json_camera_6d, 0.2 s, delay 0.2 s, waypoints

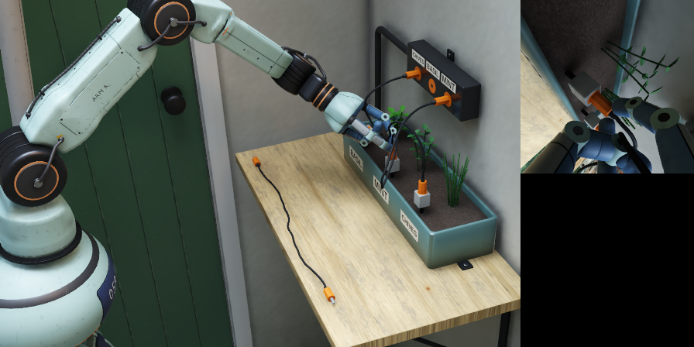R 267 -60 1593, 78 62 -8, 41 -60 -69, 21, tips 0 27 99, 13 7 147, -12 7 147. Camera 985, -8 -84 -54
{"arm": {"position": [0.267, -0.060, 1.593], "rotation": [0.471, -0.506, 0.723, 0.409, -0.601, -0.687], "gripper": 0.021, "thumb": [0.000, 0.027, 0.099], "index": [0.013, 0.007, 0.147], "middle": [-0.012, 0.007, 0.147]}}

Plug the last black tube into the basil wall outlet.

{"arm": {"position": [0.267, -0.060, 1.593], "rotation": [0.471, -0.509, 0.721, 0.409, -0.598, -0.689], "gripper": 0.021, "thumb": [0.000, 0.028, 0.101], "index": [0.012, 0.007, 0.147], "middle": [-0.012, 0.007, 0.147]}}
